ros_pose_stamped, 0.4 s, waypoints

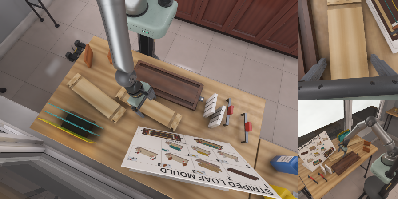R 528 300 16, 6 42 -91, 99 -12 1, 104. Base. Camera 721 383 701, -31 -12 -94, -40 92 1
pose: {position: {x: 0.5280, y: 0.3002, z: 0.0158}, orientation: {x: -0.730, y: -0.648, z: -0.164, w: 0.141}}
gripper: {position: 0.1043}
base: {forward: 0.0000, left: 0.0000, turn_left: 0.000}

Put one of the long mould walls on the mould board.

pose: {position: {x: 0.5287, y: 0.3003, z: 0.0157}, orientation: {x: -0.731, y: -0.649, z: -0.163, w: 0.137}}
gripper: {position: 0.0643}
